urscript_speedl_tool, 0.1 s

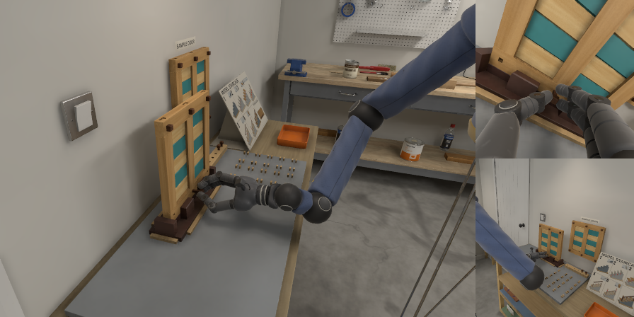R -85 552 826, -93 17 32, 20 -49 85, 5, tips 0 -16 176, 15 11 178, -15 14 178. Base. Camera 637, 2 46 89, 100 -4 0

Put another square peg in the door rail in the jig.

speedl(in_tool([-0.001, -0.005, 0.032, 0.00, 0.00, 0.00]), a=5)
rq_move(255)
set_thumb([0.000, 0.000, 0.000])
set_index([0.000, 0.000, 0.000])
set_middle([0.000, 0.000, 0.000])
set_base([0.000, 0.000, 0.00])
